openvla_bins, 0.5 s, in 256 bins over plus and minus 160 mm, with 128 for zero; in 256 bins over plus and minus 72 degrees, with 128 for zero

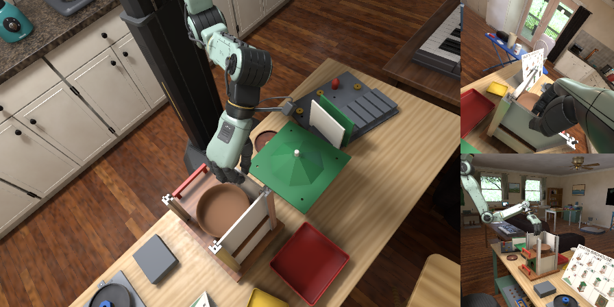R 26 50 684, 23 55 80, -65 70 -29, 2, tips 20 44 150, 27 66 150, 6 65 149, -16 66 146. Base. Camera 915, -18 -50 -85

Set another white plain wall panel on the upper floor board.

128 128 128 128 128 128 29 128 121 128 128 134 128 129 135 128 128 133 128 128 128 128
